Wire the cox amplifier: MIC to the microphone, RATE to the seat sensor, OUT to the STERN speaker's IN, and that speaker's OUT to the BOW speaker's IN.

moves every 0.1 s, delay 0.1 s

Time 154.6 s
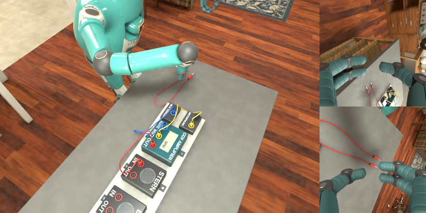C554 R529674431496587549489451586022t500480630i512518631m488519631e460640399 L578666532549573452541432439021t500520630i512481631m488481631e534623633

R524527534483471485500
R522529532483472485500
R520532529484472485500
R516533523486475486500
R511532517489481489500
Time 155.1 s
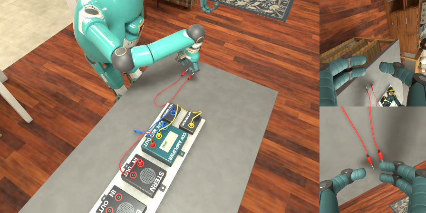C554 R542691447503598518434489574022t500480630i512518631m488519631e472644406 L578666532549573451541432439021t500520630i512481631m488481631e534623633

R506526510493490494500
R502519504
R501510501500500499500
R500504500
hold
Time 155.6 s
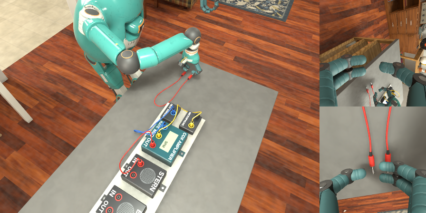C554 R545701451510599510424501565022t500480630i512518631m488519631e473648407 L578666532549573451541432439021t500520630i512481631m488481631e534623633

hold
R501505500500499501500
R502510499500498501500
R502514499500497500500
R502516499500497500500
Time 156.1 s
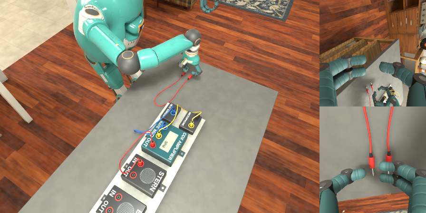C554 R545704451509599511423500564022t500480630i512518631m488519631e474650408 L578666532549573451541432439021t500520630i512481631m488481631e534623633

R502516499
R501515500
R500512500
R500509500
R502508498
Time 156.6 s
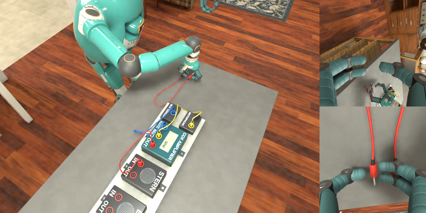C554 R546711451508599511422500562022t500480630i512518631m488519631e474653408 L578666532549573451541432439021t500520630i512481631m488481631e534623633

R504507497
R505505496
R505503497
R503503498
R501503499
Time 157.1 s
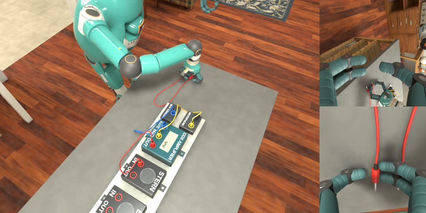C554 R548714449508599511422499562021t500480630i512518630m488519631e475655409 L578666532549573451541432439021t500520630i512481631m488481631e534623633

hold
R500503500i500501501
hold
hold
Rt500505500i500496501m500495500
R500502500
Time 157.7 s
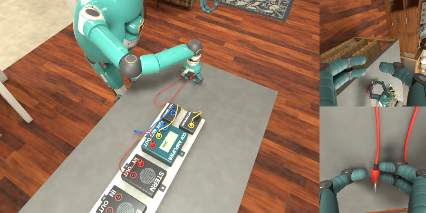C554 R548715449508599511422500562021t500480629i512518630m488518631e475655409 L578666532549573451541432439021t500520630i512481631m488481631e534623633

Rm500495500
Rt500503500i500496501m500495500
Rt500503500i500496501m500495500
Rt500501500m500499499
Rt500499500i500501501m500499499
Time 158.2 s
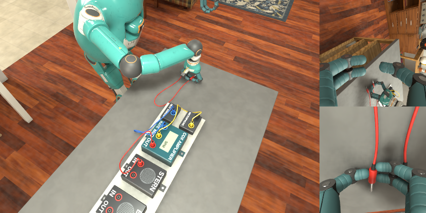C554 R548715449508599511422500562009t500486630i512512630m488512631e475655409 L578666532549573451541432439021t500520630i512481631m488481631e534623633

R500502499t500501499i500500501m500498498
Rt500503498i500499500m500496498
Rt500504498i500498500m500495498
hold
Ri500497500
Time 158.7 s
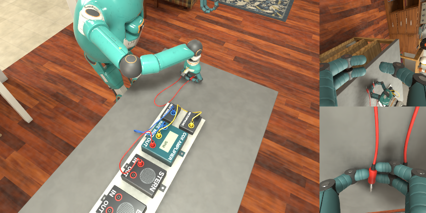C554 R548715449508599511422500562009t500486629i512512629m488511630e475655409 L578666532549573451541432439021t500520630i512481631m488481631e534623633

Rm500496499
Rt500504498
hold
R498496500t500510495i500493497m500491496
R493488501t500517489i500487493m500484491
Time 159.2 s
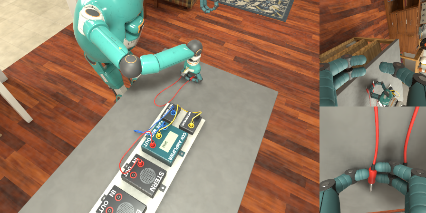C554 R547714449508599511422500562007t500487629i512511630m488511631e475655409 L578666532549573451541432439021t500520630i512481631m488481631e534623633

R485477500502502501500t500523482i500482488m500479486
R474468495505507504500i500482488
R466465487511514507500i500482489
R460466478516522511500t500520485i500483490m500481488
R457470471519528514500t500522482i500481488m500479486
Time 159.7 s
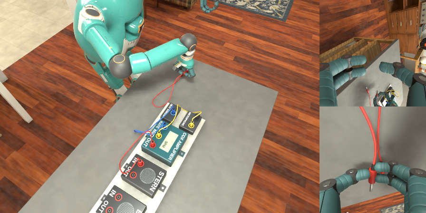C554 R532698444502597524437482576005t500488629i512510630m488510630e462649400 L578666532549573451541432439021t500520630i512481631m488481631e534623633

R457473468520530515500t500523482
R458477466520530515500
R460481465520530515500
R462484463520530515500
R463485462519530514500t500522483i500482489m500479487
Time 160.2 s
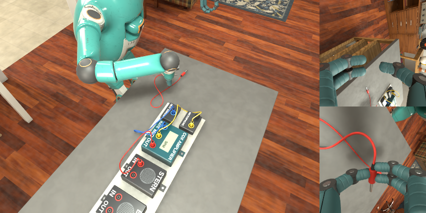C554 R510686426502581559495442581005t500488629i512510630m488510630e433645392 L578666532549573451541432439021t500520630i512481631m488481631e534623633

R463486462519530514500t500520486i500484491m500481489
R463488462519531514500t500517488i500486492m500484491
R465489461519531513500m500483491
R466490460519530513500
R467491459519530512500
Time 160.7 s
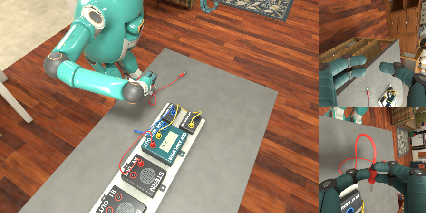C554 R490679405525559577550424541005t500488629i512510630m488510631e408637393 L578666532549573451541432439021t500520630i512481631m488481631e534623633

R467492459519530511500
R469493458520531511500
R470494457520531510500
R472495456520531509500
R474495455520531507500
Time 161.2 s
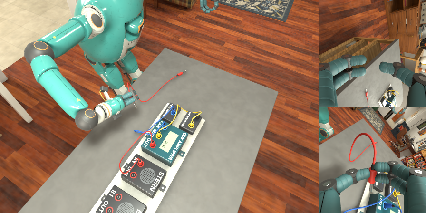C554 R474675381561538570570433475005t500488629i512510630m488510631e396630398 L578666532549573451541432439021t500520630i512481631m488481631e534623633

R476497453520532506500
R478498452520532505500
R482499450521532503500t500519487i500485491m500482489
R487500448520533500500
R494503446520533498500t500521485i500483490m500481488
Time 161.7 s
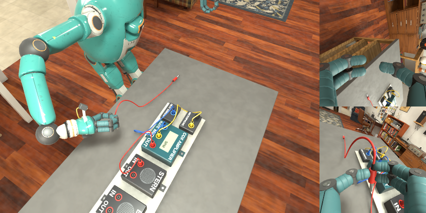C554 R463673353591522534540460418005t500488629i512510630m488510631e393629400 L578666532549573451541432439021t500520630i512481631m488481631e534623633

R501505443519533496500t500523482i500481488m500479486
R513508442518531495500t500524481i500480487m500478485
R525511444515528493500
R534512452511521493500e520527489
R536512463507513496500
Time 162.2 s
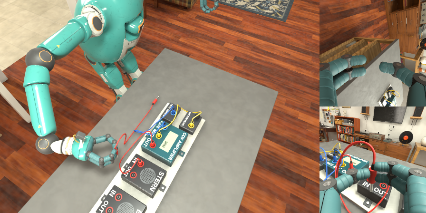C554 R472678322599509488489488401005t500488629i512510630m488510631e398641396 L578666532549573451541432439021t500520630i512481631m488481631e534623633

R534509475503507498500
R525507485
R516503492t500522482i500481487m500479486
Rt500520486i500484490m500481489
Rt500518487i500486491m500483490
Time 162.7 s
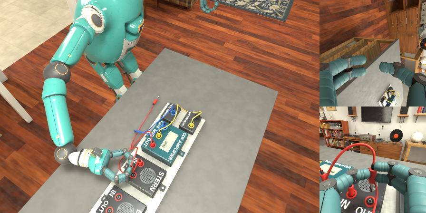C554 R483681314598508482483491402005t500488630i512510630m488510631e408650393 L578666532549573451541432439021t500520630i512481631m488481631e534623633

hold
hold
R499504501499501501500
R498508502
R498511502499500502500
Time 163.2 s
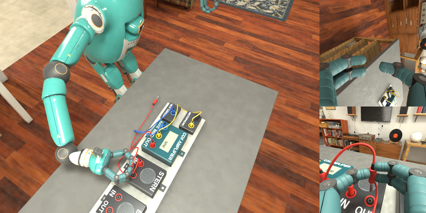C554 R483682314598509481482490402005t500488630i512510631m488510631e407649393 L578666532549573451541432439021t500520630i512481631m488481631e534623633

R499512502499500502500
R499511501499500501500
R499508500
R500504500
hold
